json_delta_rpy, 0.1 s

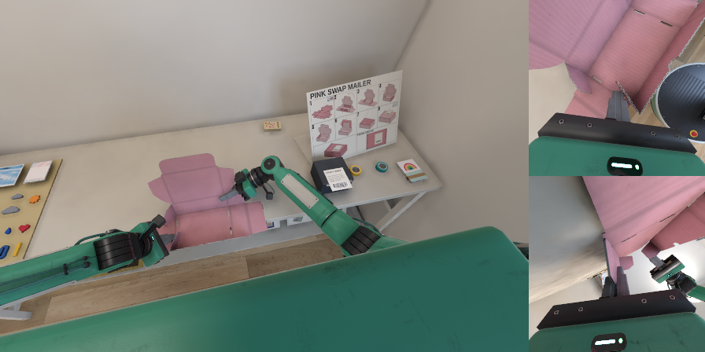R 544 48 846, -13 91 -40, -95 0 31, 2. L 427 226 847, 40 -31 -86, -88 -39 -27, 0. Base. Head -12 55. Camera 125 -14 1547, 56 -12 -82, -21 -98 0

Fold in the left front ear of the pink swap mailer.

{"right": {"grip": 0.00}, "left": {"position": {"x": -4.1, "y": -10.0, "z": -1.6}, "rotation": {"roll": 1.2, "pitch": -0.7, "yaw": -0.9}}}
